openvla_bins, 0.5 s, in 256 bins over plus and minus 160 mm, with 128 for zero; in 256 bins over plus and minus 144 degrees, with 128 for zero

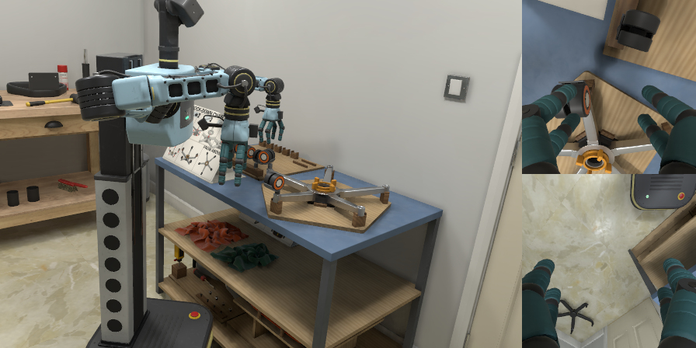R -68 -5 1094, -7 95 31, 7 -31 95, 112, tips 19 -66 131, 19 66 131, -19 66 131, -19 -66 131. L 42 -151 1893, -5 95 30, 58 -21 79, 68, tips 18 42 131, 19 -42 131, -19 -42 131, -19 42 131. Base. Camera 1398, 7 -95 -31

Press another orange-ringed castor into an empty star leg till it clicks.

128 128 128 128 128 128 255 128 128 128 128 128 128 128 128 128 128 128 128 77 108 227 131 96 118 158 128 128 128 128 128 128 128 128 128 128 128 128 128 128 128
